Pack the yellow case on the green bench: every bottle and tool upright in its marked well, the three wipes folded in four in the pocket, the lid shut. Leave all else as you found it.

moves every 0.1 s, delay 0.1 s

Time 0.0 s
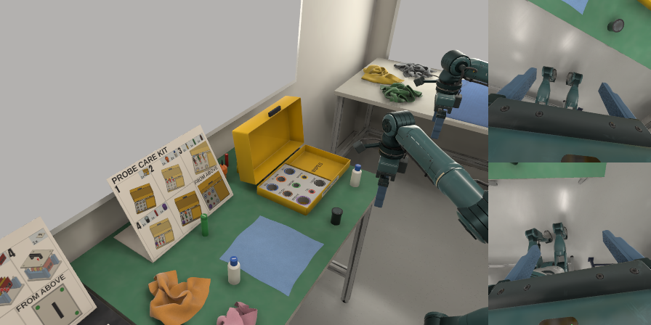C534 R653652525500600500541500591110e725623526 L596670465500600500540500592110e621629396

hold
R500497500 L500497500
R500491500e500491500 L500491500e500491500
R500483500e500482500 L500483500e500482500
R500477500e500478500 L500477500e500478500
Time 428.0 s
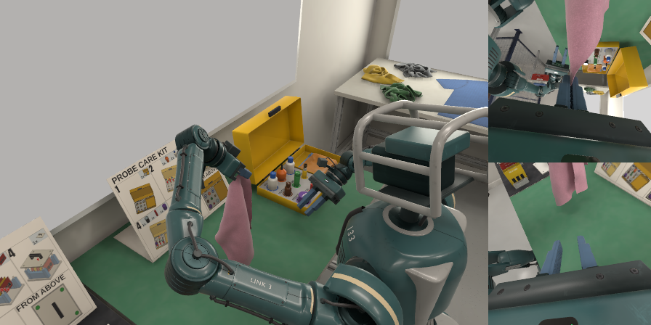C534 R547701484428558461452500588028e659664520 L503654464559571539445500584002e477636371

hold
hold
hold
hold
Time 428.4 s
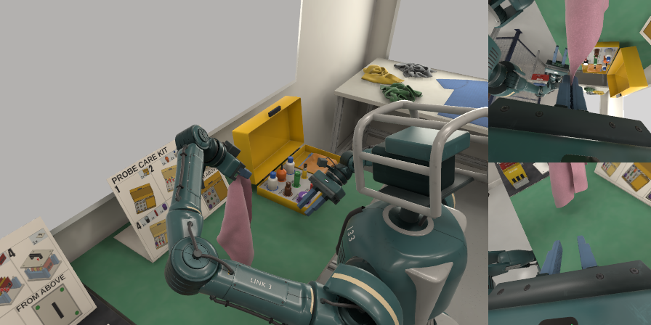C534 R547701484428558461452500588028e659664520 L503654464559571539445500584002e477636371

hold
hold
hold
hold
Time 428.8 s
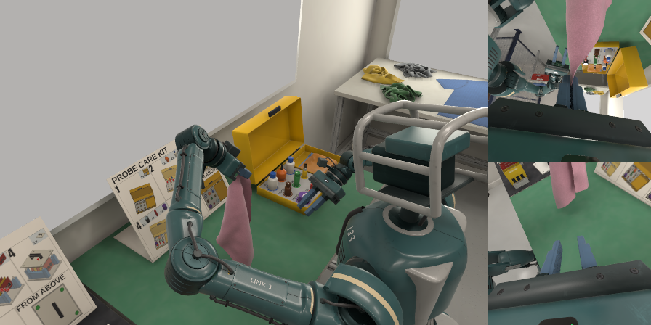C534 R547701484428558461452500588028e659664520 L503654464559571539445500584002e477636371

hold
hold
hold
hold
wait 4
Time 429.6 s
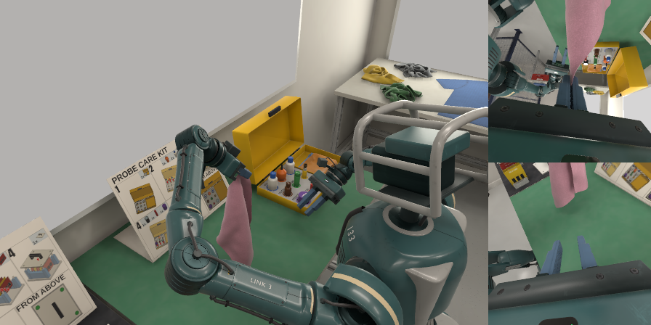C534 R547701484428558461452500588028e659664520 L503654464559571539445500584002e477636371

hold
hold
hold
hold
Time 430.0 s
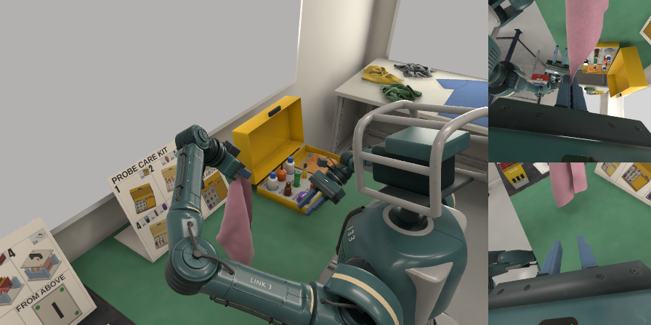C534 R547701484428558461452500588028e659664520 L503654464559571539445500584002e477636371

hold
hold
hold
hold
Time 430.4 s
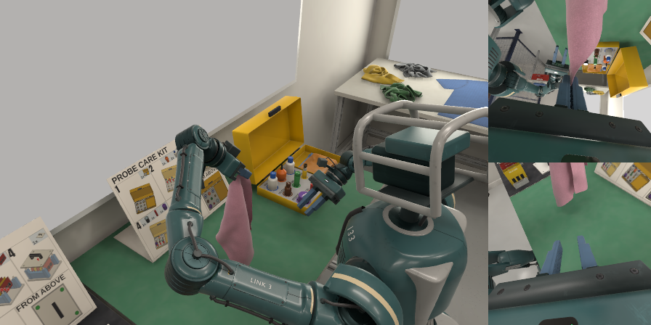C534 R547701484428558461452500588028e659664520 L503654464559571539445500584002e477636371

hold
hold
R498500500500501500500
R496499499500502500500
R492499499500504499500
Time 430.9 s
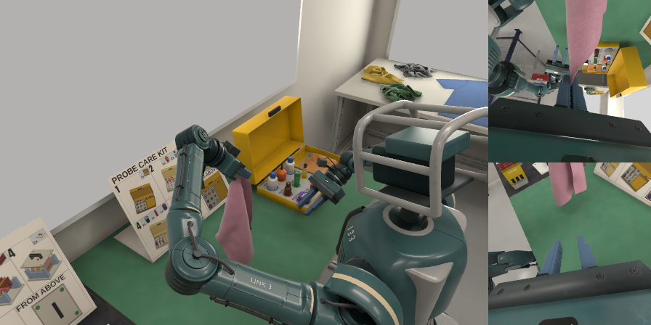C534 R546701484428558462453500588028e659664520 L503654464559571539445500584002e477636371

R488498499501506498500
R484496498501508498500
R482495498501510497500
R481496498501511497500
